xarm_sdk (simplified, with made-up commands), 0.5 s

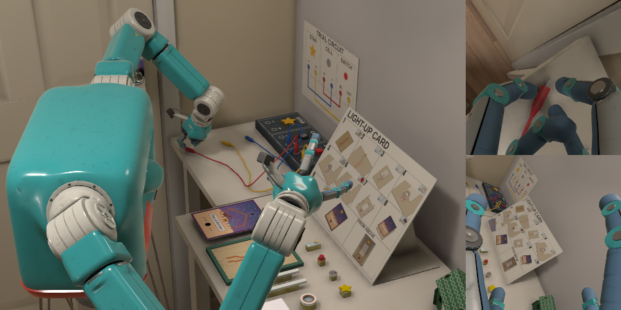R 438 -194 432, 32 94 -11, 94 -33 -12, 126, tips 0 -73 123, 72 0 123, 0 72 123, -72 0 123. L 179 663 35, -32 43 -84, -50 68 54, 0, tips 0 25 123, 17 0 123, 0 17 79, -16 0 123. Base. Camera 290 -1390 1159, 1 87 -50, 100 -2 -2
right.set_servo_cartesian([437.6, -194.2, 432.2, -133.7, -80.6, 24.5])
right.set_gripper_position(850)
right.move_thumb(0.0, -72.6, 123.2)
right.move_index(72.4, 0.0, 123.3)
right.move_middle(0.0, 72.4, 123.3)
right.move_ring(-72.4, 0.0, 123.3)
left.set_servo_cartesian([179.3, 663.4, 35.5, 147.4, -0.2, -143.6])
left.set_gripper_position(0)
left.move_thumb(0.0, 24.9, 123.3)
left.move_index(17.0, 0.0, 122.8)
left.move_middle(0.0, 17.2, 79.2)
left.move_ring(-16.1, 0.0, 122.8)
base.move(0.0, 0.0, 0.0)

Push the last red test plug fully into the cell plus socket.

right.set_servo_cartesian([437.7, -194.1, 432.1, -133.8, -80.6, 24.6])
left.set_servo_cartesian([189.4, 663.0, 21.8, 146.8, -0.4, -132.7])
left.move_thumb(0.0, 25.2, 123.1)
left.move_index(17.8, 0.0, 123.0)
left.move_middle(0.0, 17.4, 79.9)
left.move_ring(-16.2, 0.0, 122.8)
